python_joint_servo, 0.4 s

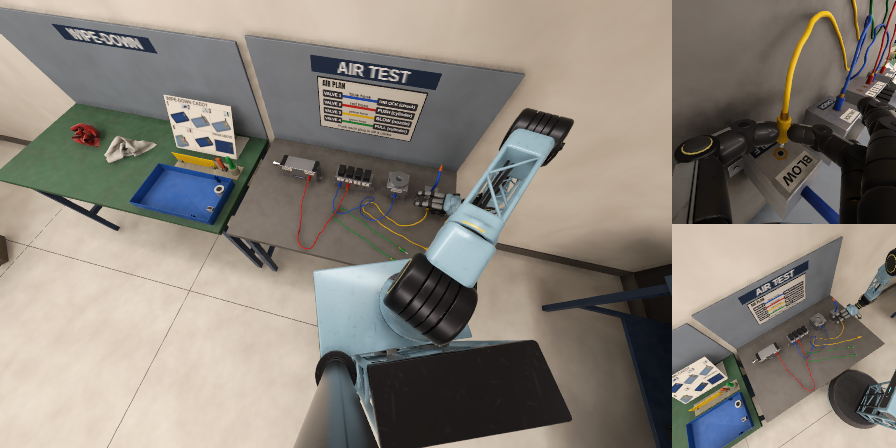R joints 46 78 -10 88 -111 -61 3, 560 -358 45, 41 61 -68, 22 65 73, 8, tips 0 -18 158, 30 94 177, 0 13 159, -30 93 177. Torso joints 813. Camera 3 195 1093, 45 -6 -89, -13 -99 0
arm.servo_j([0.806, 1.366, -0.173, 1.533, -1.935, -1.065, 0.047])
arm.gripper.move(0.008)
arm.move_thumb(0.000, -0.018, 0.158)
arm.move_index(0.030, 0.094, 0.177)
arm.move_middle(0.000, 0.013, 0.159)
arm.move_ring(-0.030, 0.093, 0.177)
torso.move(0.813)

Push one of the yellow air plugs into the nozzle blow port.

arm.servo_j([0.797, 1.375, -0.175, 1.494, -1.972, -1.081, 0.078])
arm.gripper.move(0.000)
arm.move_thumb(0.000, -0.011, 0.154)
arm.move_middle(0.000, 0.002, 0.152)
